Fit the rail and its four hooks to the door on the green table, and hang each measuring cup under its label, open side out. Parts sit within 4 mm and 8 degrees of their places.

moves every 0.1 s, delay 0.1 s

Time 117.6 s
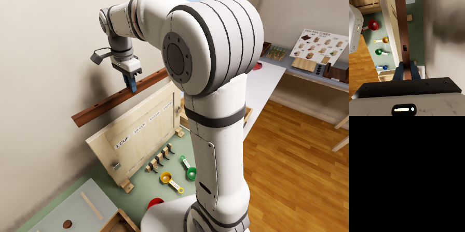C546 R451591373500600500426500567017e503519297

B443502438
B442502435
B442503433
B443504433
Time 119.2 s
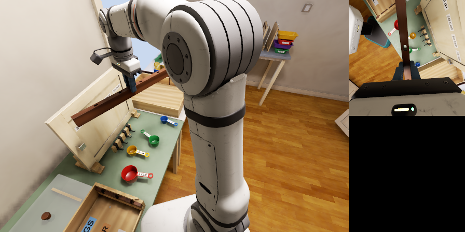C546 R451591373500600500426500568017e503519297

R500499499
hold
hold
hold
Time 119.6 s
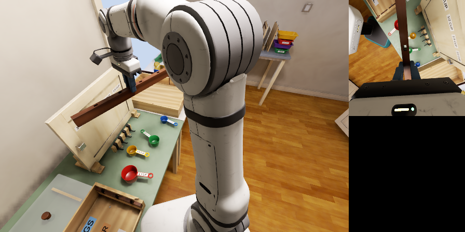C546 R450591373500600500426500568017e503519297

R497502502500499501500 B500500500
R493507504501498502500
R484517509503495505500
R474528515505492509500
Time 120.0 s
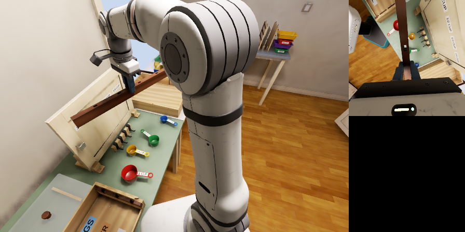C546 R447594375496600502424496565017e501520299

R466537520506489512500
R461541521507488513500
R459542522507487514500
R458543523507487514500
